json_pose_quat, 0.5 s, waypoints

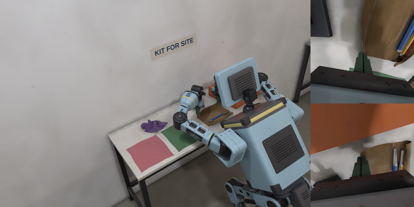R 567 -109 46, 0 0 -100, -100 -4 0, 2. L 561 107 42, 0 1 -100, -100 -2 0, 1. Base. Camera -668 1016 1213, 75 -34 -56, -49 -86 -13
{"right": {"position": [0.567, -0.109, 0.046], "rotation": [0.000, -0.722, 0.692, 0.001], "gripper": 0.002}, "left": {"position": [0.561, 0.107, 0.042], "rotation": [0.003, -0.716, 0.699, 0.003], "gripper": 0.001}, "base": [0.000, 0.000, 0.000]}

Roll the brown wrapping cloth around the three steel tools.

{"right": {"position": [0.506, -0.112, 0.101], "rotation": [-0.002, -0.722, 0.692, 0.003], "gripper": 0.000}, "left": {"position": [0.502, 0.106, 0.101], "rotation": [0.001, -0.716, 0.698, 0.004], "gripper": 0.000}}
